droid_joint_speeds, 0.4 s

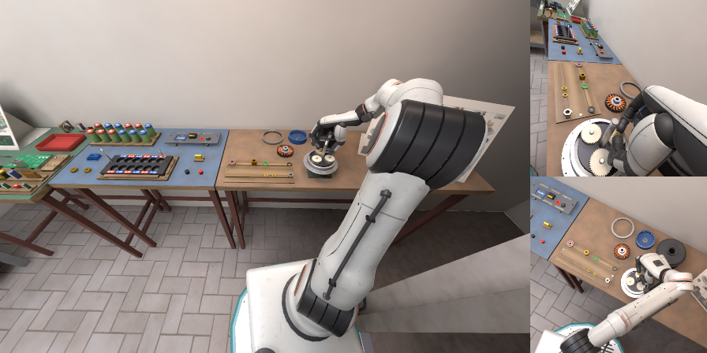R joints 37 17 92 13 93 -108, 550 -175 924, -16 21 -96, 80 61 0, 0, tips 25 52 154, 26 82 156, 9 64 89, -14 60 80, -31 59 72. Torso joints 352. Base. Head -9 49. Camera 19 143 1416, 65 -10 -75, -15 -99 0

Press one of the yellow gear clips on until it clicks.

[0.00, -0.01, -0.02, -0.01, 0.03, 0.01, 1.00, -0.002, 0.004, 0.000, 0.000, 0.000, 0.000, 0.000, 0.000, 0.000, 0.000, 0.000, 0.000, 0.000, 0.000, 0.000, 0.000, 0.000, 0.000, 0.000, 0.00, 0.00]
